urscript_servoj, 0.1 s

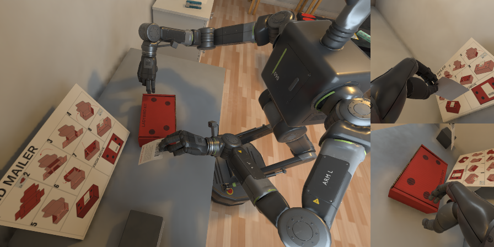R joints 58 31 -37 75 77 -90 -51, 547 -194 878, -2 -8 -100, 20 98 -8, 46, tips 15 16 125, 24 77 125, 6 78 125, -10 40 66, -21 39 60. L joints 73 48 -107 122 -43 -83 103, 528 163 951, 89 6 -46, -46 12 -88, 0, tips 15 -42 124, 24 -54 126, 6 -54 125, -10 -42 58, -22 -41 53. Torso joints 266. Base. Camera 554 431 1503, -17 -54 -83, -98 15 10
servoj([1.0207, 0.5477, -0.6486, 1.3159, 1.3501, -1.5659, -0.8833]) # right
rq_move(132) # right
set_thumb([0.015, 0.016, 0.125]) # right
set_index([0.024, 0.077, 0.125]) # right
set_middle([0.006, 0.078, 0.125]) # right
set_ring([-0.010, 0.040, 0.066]) # right
set_little([-0.021, 0.039, 0.060]) # right
servoj([1.2787, 0.8446, -1.8716, 2.1297, -0.7439, -1.4497, 1.7944]) # left
rq_move(255) # left
set_thumb([0.015, -0.042, 0.124]) # left
set_index([0.024, -0.054, 0.126]) # left
set_middle([0.006, -0.054, 0.125]) # left
set_ring([-0.010, -0.042, 0.058]) # left
set_little([-0.022, -0.041, 0.053]) # left
set_torso([0.266])
set_base([0.000, 0.000, 0.0000])

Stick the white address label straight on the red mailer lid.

servoj([1.0676, 0.5094, -0.6762, 1.2626, 1.3229, -1.5804, -0.8852]) # right
rq_move(133) # right
set_index([0.024, 0.077, 0.126]) # right
set_ring([-0.011, 0.040, 0.066]) # right
set_little([-0.021, 0.039, 0.059]) # right
servoj([1.2457, 0.6243, -1.8330, 2.0835, -0.6912, -1.6153, 1.6708]) # left
set_thumb([0.016, -0.047, 0.123]) # left
set_index([0.023, -0.051, 0.125]) # left
set_middle([0.006, -0.051, 0.124]) # left
set_ring([-0.010, -0.041, 0.058]) # left
set_little([-0.021, -0.041, 0.053]) # left
